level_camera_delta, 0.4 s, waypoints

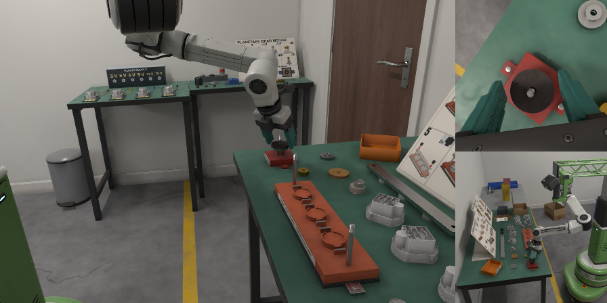R 143 347 970, 29 89 35, 78 0 -63, 66. Base. Camera 411, -2 36 93, 100 4 0

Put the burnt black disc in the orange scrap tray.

R500500500500500500475 B500500500
